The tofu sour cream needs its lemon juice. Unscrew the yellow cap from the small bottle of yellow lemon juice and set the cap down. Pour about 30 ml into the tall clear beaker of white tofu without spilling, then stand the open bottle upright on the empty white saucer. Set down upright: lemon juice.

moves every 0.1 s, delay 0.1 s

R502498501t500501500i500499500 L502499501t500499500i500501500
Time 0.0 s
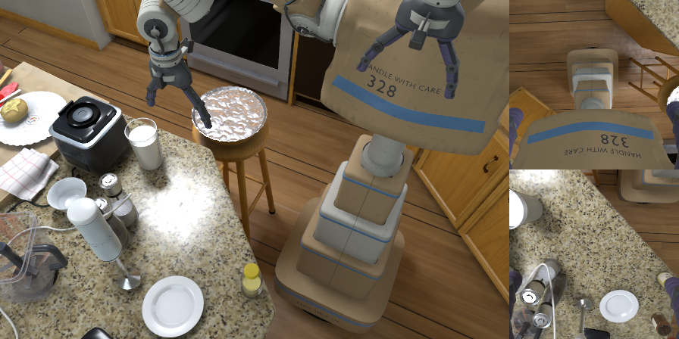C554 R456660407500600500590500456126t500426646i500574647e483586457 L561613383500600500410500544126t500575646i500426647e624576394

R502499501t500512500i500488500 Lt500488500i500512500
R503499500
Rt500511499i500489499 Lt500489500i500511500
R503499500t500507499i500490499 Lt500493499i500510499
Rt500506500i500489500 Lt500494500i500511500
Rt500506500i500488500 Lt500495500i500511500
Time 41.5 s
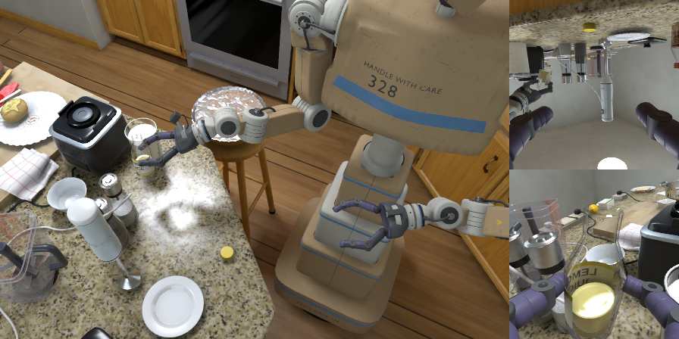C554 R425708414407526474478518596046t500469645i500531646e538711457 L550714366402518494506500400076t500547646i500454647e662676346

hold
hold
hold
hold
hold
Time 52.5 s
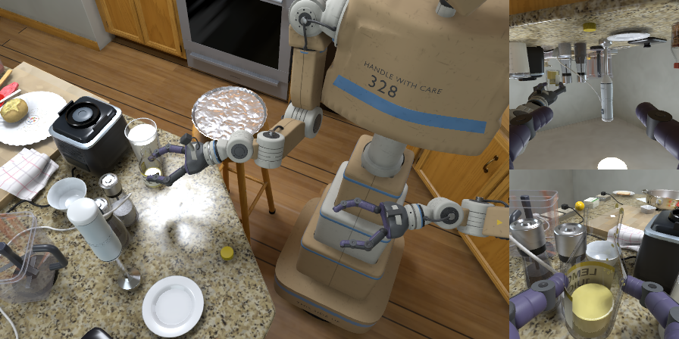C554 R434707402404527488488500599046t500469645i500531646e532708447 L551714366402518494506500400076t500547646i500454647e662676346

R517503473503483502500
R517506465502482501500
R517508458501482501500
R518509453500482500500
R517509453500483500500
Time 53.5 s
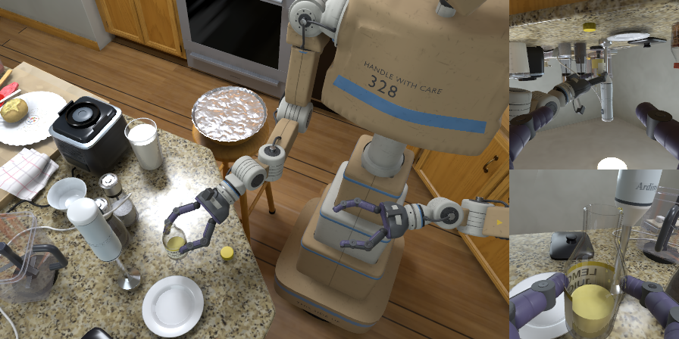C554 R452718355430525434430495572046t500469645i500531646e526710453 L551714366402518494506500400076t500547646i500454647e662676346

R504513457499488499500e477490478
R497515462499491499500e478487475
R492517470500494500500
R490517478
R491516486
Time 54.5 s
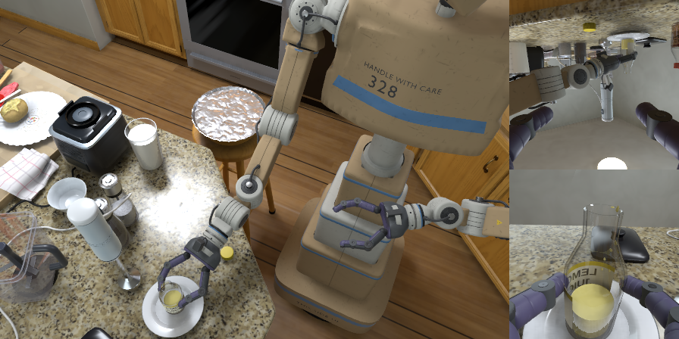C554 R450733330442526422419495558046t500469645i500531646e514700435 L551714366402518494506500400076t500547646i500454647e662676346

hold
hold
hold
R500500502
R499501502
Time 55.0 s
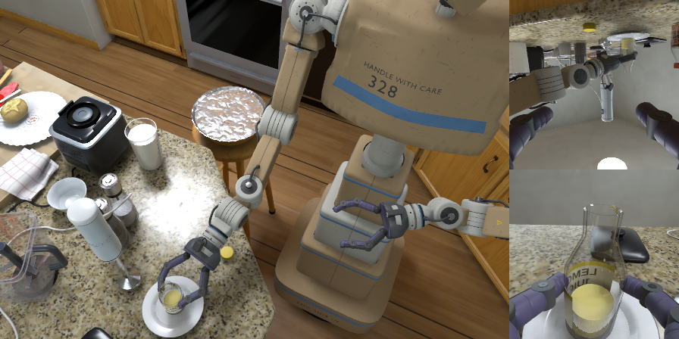C554 R450733330442526422419495558046t500469645i500531646e514700435 L551714366402518494506500400076t500547646i500454647e662676346

R499502501
R500502501
R500503501
R500503501
R500502501
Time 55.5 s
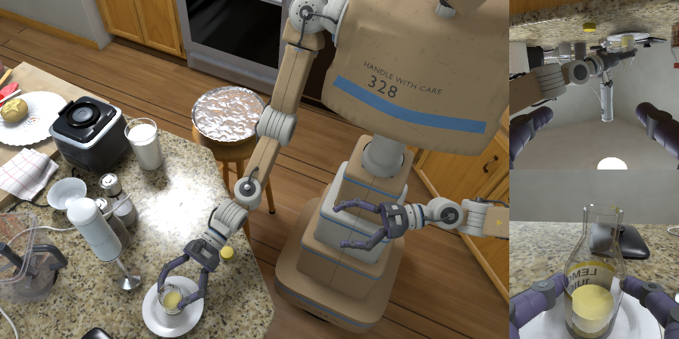C554 R449736330442526422419495559046t500469645i500531646e513699434 L551714366402518494506500400076t500547646i500454647e662676346

R501502502
R501503502
R501498502
R501497502
hold
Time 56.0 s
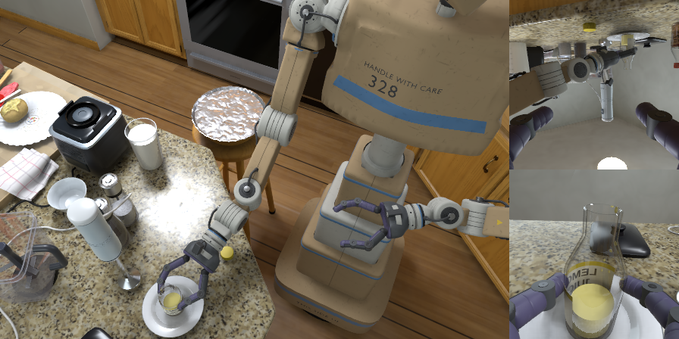C554 R449737330442526422419495559046t500469645i500531646e513699433 L551714366402518494506500400076t500547646i500454647e662676346

hold
hold
hold
Rt500531489i500457481
Rt500513497i500480495
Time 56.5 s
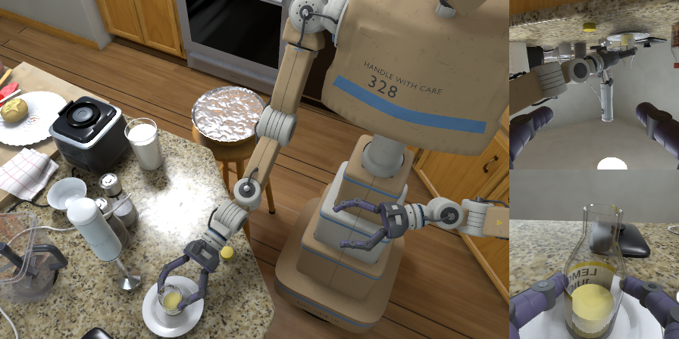C554 R449737330442526422419495559046t500469645i500531646e513699433 L551714366402518494506500400076t500547646i500454647e662676346

Rt500499500i500501500
Rt500497500i500502500
Rt500496500i500504500
Rt500491500i500509500
Rt500491500
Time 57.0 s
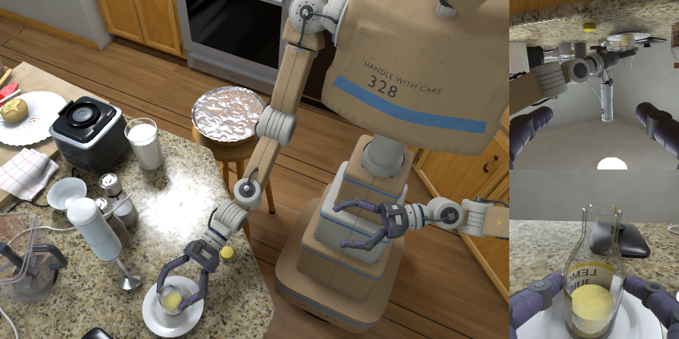C554 R449737330442526422419495559054t500465646i500535646e513699433 L551714366402518494506500400076t500547646i500454647e662676346

Rt500495500i500506500
Rt500497500i500503500
R502497504t500496500i500505500
R505496507
R509493512
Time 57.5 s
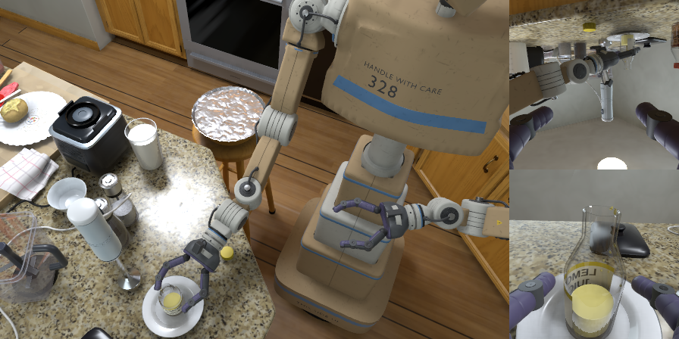C554 R450737331442526422419495559071t500455646i500543647e513699434 L551714366402518494506500400076t500547646i500454647e662676346

R512489517
R515485522
R518479524
R518472524
R516468523
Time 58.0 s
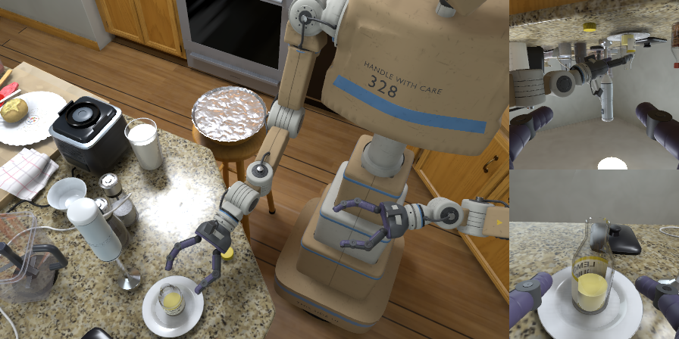C554 R458729341443526422419495558075t500454646i500546647e520707446 L551714366402518494506500400076t500547646i500454647e662676346

R513467519
R511468515
R508475511e501502507
R506483507
R502491504
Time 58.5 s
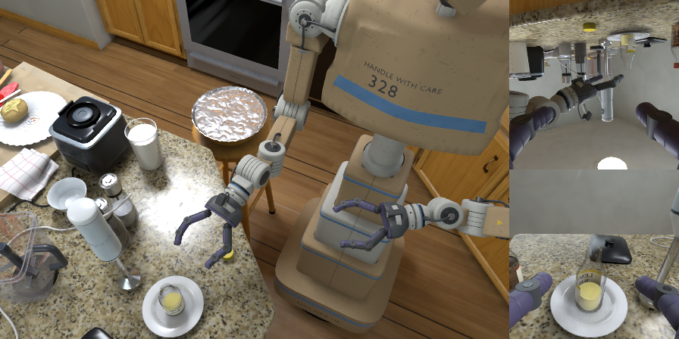C554 R464714349443526422419495558075t500454646i500546647e524710456 L551714366402518494506500400076t500547646i500454647e662676346

hold
hold
hold
hold
hold
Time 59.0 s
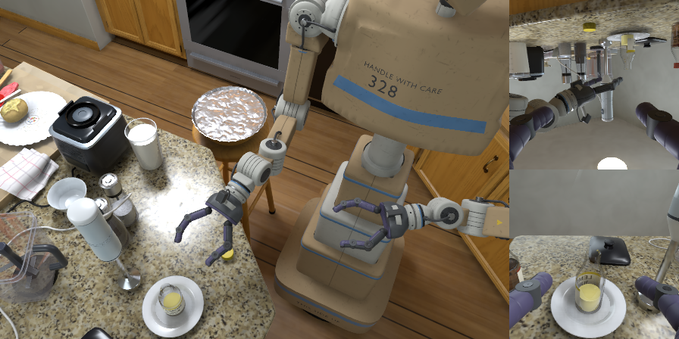C554 R464713350442526422419495558075t500454646i500546647e524710456 L551714366402518494506500400076t500547646i500454647e662676346

hold
hold
hold
hold
hold
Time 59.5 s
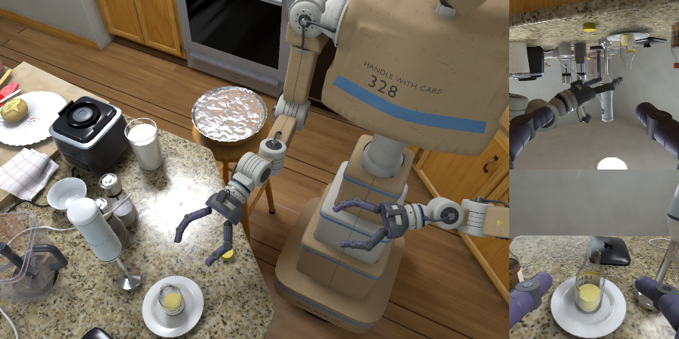C554 R464713350442526422419495558075t500454646i500546647e524710456 L551714366402518494506500400076t500547646i500454647e662676346

hold
hold
hold
hold
hold
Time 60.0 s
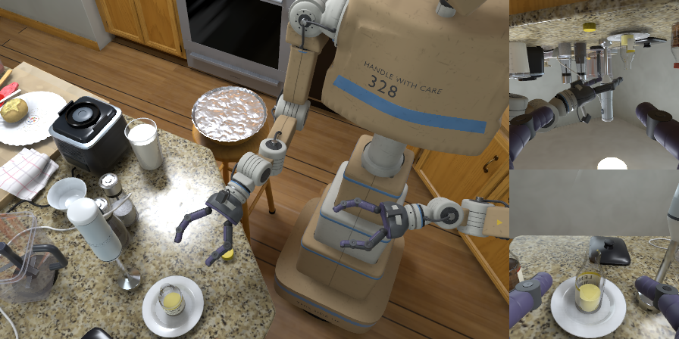C554 R464713350442526422419495558075t500454646i500546647e524710456 L551714366402518494506500400076t500547646i500454647e662676346

done
